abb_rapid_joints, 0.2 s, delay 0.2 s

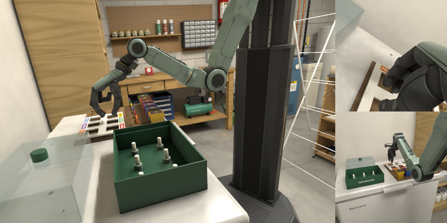R joints 26 18 105 -5 -83 6, 629 -265 100, 6 -3 -100, 83 -55 6, 23, tips 19 35 149, 31 77 150, 8 77 150, -14 49 80. Torso joints 678. Base. Camera 915 393 297, -63 -71 -30, -73 68 -8
MoveAbsJ [26.1,18.3,104.5,-4.6,-82.5,6.4], vmax, fine, tool0;
g_MoveTo 22.6;
Set_thumb [19.1,35.1,149.0];
Set_index [30.7,76.5,150.0];
Set_middle [7.7,77.2,150.3];
Set_ring [-13.8,48.7,79.6];
Set_torso [677.6];
Set_base [0.0,0.0,0.0];

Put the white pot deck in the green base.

MoveAbsJ [37.2,24.5,92.4,5.5,-79.9,-8.3], vmax, fine, tool0;
g_MoveTo 23.0;
Set_thumb [19.1,35.2,149.0];
Set_index [30.7,76.6,150.0];
Set_middle [7.7,77.5,149.6];
Set_ring [-13.8,48.7,79.7];
